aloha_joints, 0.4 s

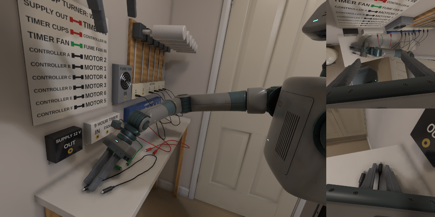R joints 77 12 -91 89 -114 42 16, 663 193 18, 28 65 -71, 92 -39 0, 27. L joints -31 144 58 82 150 -77 41, 593 164 514, 18 -49 -85, 0 -87 50, 128. Torso joints 655. Base. Camera 336 510 403, 31 -92 -25, -93 -34 10
[-0.546, 2.517, 1.012, 1.423, 2.614, -1.351, 0.715, 1.00, 1.341, 0.209, -1.584, 1.558, -1.998, 0.740, 0.286, 0.21, 0.655, 0.000, 0.000, 0.000]

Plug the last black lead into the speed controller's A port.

[-0.547, 2.517, 1.012, 1.423, 2.614, -1.351, 0.714, 1.00, 1.341, 0.209, -1.585, 1.557, -1.996, 0.740, 0.285, 0.00, 0.655, 0.000, 0.000, 0.000]
